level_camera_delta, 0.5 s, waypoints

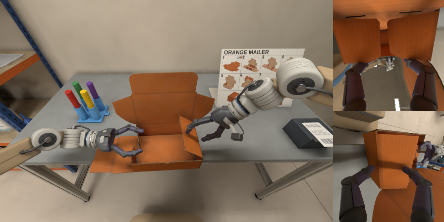R 112 404 280, -62 78 -1, -78 -62 -3, 66, tips 0 -42 146, 0 41 147. L -102 432 275, 99 11 3, -3 -3 100, 66, tips 0 42 146, 0 -41 147. Base. Head 0 45. Camera 1298, 0 71 71, 100 0 0

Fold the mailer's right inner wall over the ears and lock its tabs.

R493529500501499456502t500500500i500501500 L499507498501500500504t500500500i500495499 B500500500
